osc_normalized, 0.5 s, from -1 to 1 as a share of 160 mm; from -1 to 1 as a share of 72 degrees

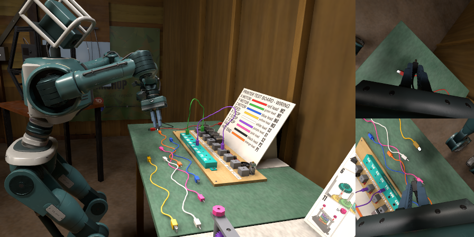R 443 -47 122, 10 -41 -91, -85 43 -29, 13. L 449 286 122, 10 41 -91, 86 42 29, 13. Base. Camera 209 -1224 467, 26 93 -25, 97 -26 3

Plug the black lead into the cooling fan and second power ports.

[0.258, 0.076, 0.230, 0.329, -0.330, -0.326, 1.00, 0.286, -0.463, 0.231, -0.329, -0.327, 0.332, 1.00, 0.000, 0.000, 0.000]
